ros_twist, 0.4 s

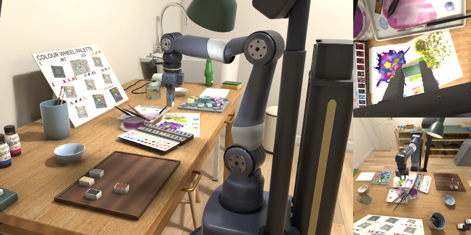R 366 -102 82, 8 -8 -99, 14 -99 9, 29. Base. Camera -57 970 402, 33 -89 -32, -94 -35 -1

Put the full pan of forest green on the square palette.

twist: {linear: {x: -0.040, y: -0.233, z: -0.001}, angular: {x: 0.00, y: -0.07, z: -0.58}}
gripper: {position: 0.020}
cmd_vel: {linear: {x: 0.000, y: 0.000}, angular: {z: 0.000}}
